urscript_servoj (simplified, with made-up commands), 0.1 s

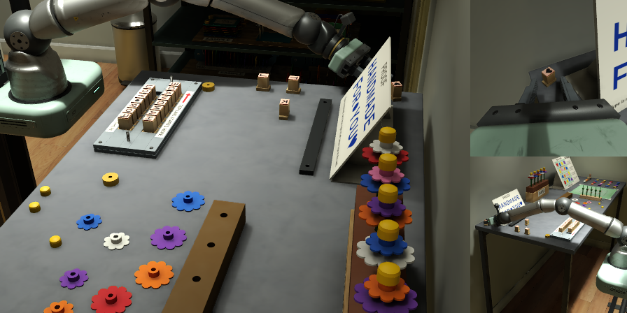R joints -8 65 6 49 -89 29 -84, 926 55 37, 86 -31 -41, -34 -94 0, 46. Torso joints 539. Base. Camera 927 -1307 668, -22 82 -53, 97 24 -3
servoj([-0.1326, 1.1399, 0.1068, 0.8501, -1.5448, 0.5138, -1.4680])
rq_move(149)
set_torso([0.539])
set_base([0.000, 0.000, 0.0000])

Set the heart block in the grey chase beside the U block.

servoj([-0.1293, 1.1519, 0.1137, 0.8289, -1.5346, 0.5154, -1.4875])
